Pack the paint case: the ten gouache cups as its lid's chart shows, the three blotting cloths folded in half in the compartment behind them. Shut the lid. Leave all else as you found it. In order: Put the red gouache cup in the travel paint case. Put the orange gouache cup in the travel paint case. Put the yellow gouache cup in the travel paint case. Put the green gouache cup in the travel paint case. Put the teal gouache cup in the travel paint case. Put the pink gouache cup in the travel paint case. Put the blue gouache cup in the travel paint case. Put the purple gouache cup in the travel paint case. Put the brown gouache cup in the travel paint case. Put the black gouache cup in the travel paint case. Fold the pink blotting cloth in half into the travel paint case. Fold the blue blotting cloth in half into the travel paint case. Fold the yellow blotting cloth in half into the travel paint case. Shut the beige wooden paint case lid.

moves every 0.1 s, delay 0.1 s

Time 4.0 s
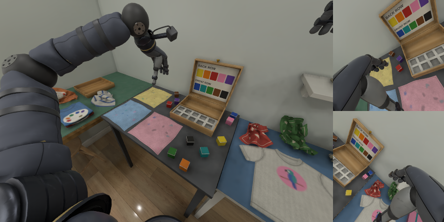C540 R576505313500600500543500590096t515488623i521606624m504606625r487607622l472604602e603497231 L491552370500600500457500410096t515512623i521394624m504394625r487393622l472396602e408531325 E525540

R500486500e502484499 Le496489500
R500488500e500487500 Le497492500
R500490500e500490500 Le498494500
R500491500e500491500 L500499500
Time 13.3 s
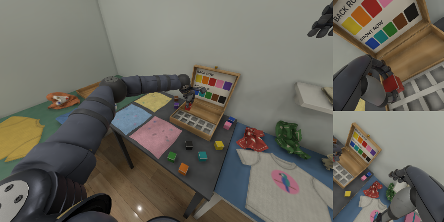C540 R576506313500600500543500590096t515488623i521606624m504606625r487607622l472604602e604497231 L539609394500600500444500417031t516477624i524431625m507431625r490457556l478458551e453551340 E525540

L521513483500504499500
L511519492
L503521498
L500519500e503506501
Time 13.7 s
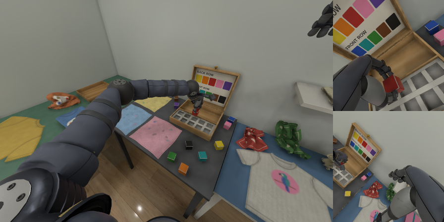C540 R576506313500600500543500590096t515488623i521606624m504606625r487607622l472604602e604497231 L547615388500600500441500419031t516477624i524431625m507431625r490457556l478458551e457555340 E525540

L499513500500500500500
L500507500
L500504500
hold
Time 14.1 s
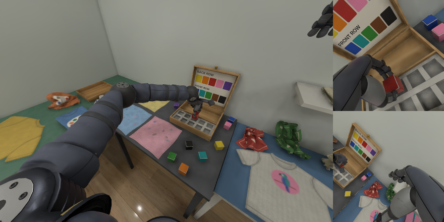C540 R576506313500600500543500590096t515488623i521606624m504606625r487607622l472604602e604497231 L546620388500600500441500419031t516477624i524431625m507431625r490457556l478458551e458556340 E525540

hold
hold
L500500500
L499502500
L499504500500501500500
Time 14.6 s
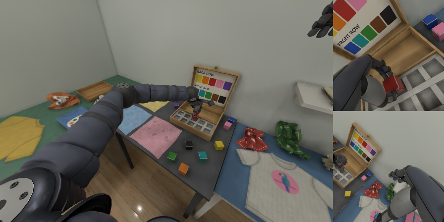C540 R576506313500600500543500590096t515488623i521606624m504606625r487607622l472604602e604497231 L546621388500600500441500419031t516477624i524431625m507431625r490457556l478458551e458557340 E525540

L499506501
L500507501
L500508500
L500508499
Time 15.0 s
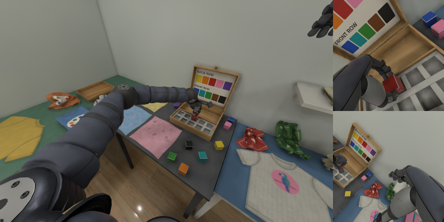C540 R576506313500600500543500590096t515488623i521606624m504606625r487607622l472604602e604497231 L546624388500600500440500420031t516477624i524431625m507431625r490457556l478458551e458559339 E525540

L500507499
L500505500
L500503500
L500501500
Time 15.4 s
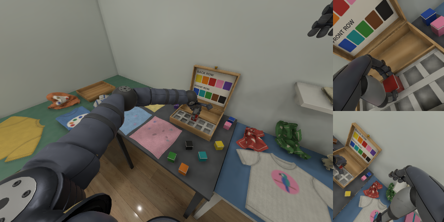C540 R576506313500600500543500590096t515488623i521606624m504606625r487607622l472604602e604497231 L546627388500600500440500420031t516477624i524431625m507431625r490457556l478458551e458560339 E525540

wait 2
Lt500493498i500504499m500503499
Lt501500500i500501500m500501500
L500500500t500501500i500498500m500498500
Lt500502500i500497500m500497500
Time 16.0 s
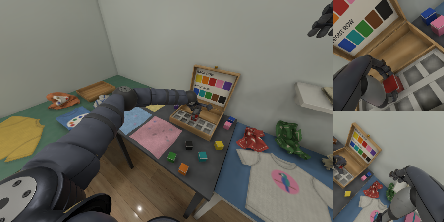C540 R576506313500600500543500590096t515488623i521606624m504606625r487607622l472604602e604497231 L546627388500600500440500420033t516478624i524431625m507431625r490457556l478458551e458560339 E525540

Lt500503500i500496500m500496500
Li500497500m500497500
Li500497500m500497500r500501504l501502502
Lt499500500l500501503
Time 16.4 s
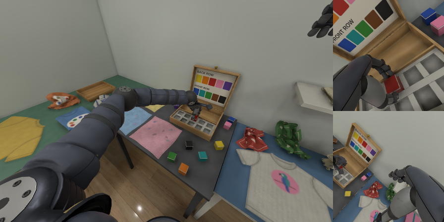C540 R576506313500600500543500590096t515488623i521606624m504606625r487607622l472604602e604497231 L546627388500600500440500420040t516482624i524426625m507426625r490457556l478458551e458560339 E525540

Lr500502507l501502505
Ll500501503
Lr500499503
Lm499500500r500500502l500500502
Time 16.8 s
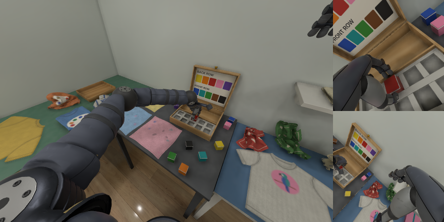C540 R576506313500600500543500590096t515488623i521606624m504606625r487607622l472604602e604497231 L546627388500600500440500420042t515482624i524425625m507425625r490459563l478460556e458560339 E525540

Lr500500502
L500498500
L500496500r500501501l500500502
L500490500r500501501
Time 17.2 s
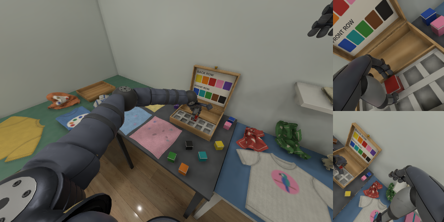C540 R576506313500600500543500590096t515488623i521606624m504606625r487607622l472604602e604497231 L546626388500600500440500420042t515482624i524425625m506425625r490459565l478460558e458560339 E525540

L500484499
L499479499l501501501
L499475498
L497475491t500501500m500499500e493484501
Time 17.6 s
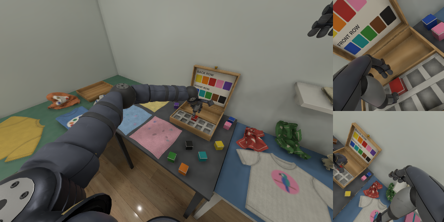C540 R576506313500600500543500590096t515488623i521606624m504606625r487607622l472604602e604497231 L546619388500600500440500420042t515482624i524425625m506425625r490460566l479461560e457557340 E525540

L493479478500499500500e486483501
L488487466i500499500e480486501
L485495459500499501500e478491500
L484499456500498500500t500501500i500498500m500499500e478492499
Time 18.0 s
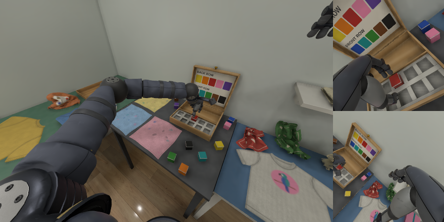C540 R576507313500600500543500590096t515488623i521606624m504606625r487607622l472604602e604497231 L542612377500600501441501419043t515482624i524424625m506424625r490460566l479461560e451551340 E525540

L484501455499498500500
L484500455499498500500t500502500m500499500
L485501454
L485501454500499501500i499499500m500499500
